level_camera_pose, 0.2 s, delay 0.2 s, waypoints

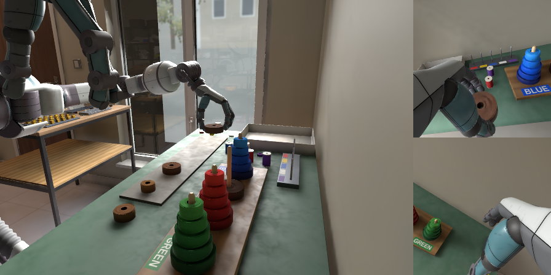R -174 32 315, 0 100 0, 94 0 -34, 119, tips 21 -14 152, 30 130 154, 6 130 155. L 27 263 1033, -4 95 -32, -99 0 12, 71, tips 22 -11 154, 30 -102 155, 5 -103 155. Base. Camera 1246, 0 29 96, 100 1 0
R456508329500600500594500466119t500500500i500500500m500500500 L507566508496595468401500512071t500500500i500500500m500500500 B500500500

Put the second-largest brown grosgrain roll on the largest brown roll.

L508557482495595468401500513057t501482499i500511499m500508499
